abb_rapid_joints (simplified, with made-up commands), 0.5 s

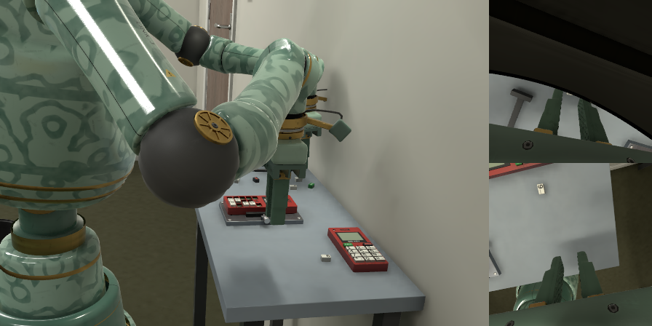R joints 40 46 -53 125 100 -128 108, 358 -208 879, 1 -1 -100, 1 -100 1, 20. L joints 56 31 -63 84 86 -105 87, 515 190 827, 7 1 -100, 13 -99 0, 22. Torso joints 348. Base. Camera 160 -924 1196, 19 93 -31, 98 -18 6
T_ROB_R: MoveAbsJ [40.1,45.9,-53.3,125.1,100.4,-128.3,108.0], v10, fine, tool0;
T_ROB_R: g_MoveTo 20.0;
T_ROB_L: MoveAbsJ [55.7,30.5,-63.2,84.5,85.8,-105.4,86.8], v10, fine, tool0;
T_ROB_L: g_MoveTo 22.0;
Set_torso [347.7];
Set_base [0.0,0.0,0.0];

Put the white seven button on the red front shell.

T_ROB_L: MoveAbsJ [53.6,28.8,-63.4,80.3,81.5,-100.8,82.8], v60, fine, tool0;
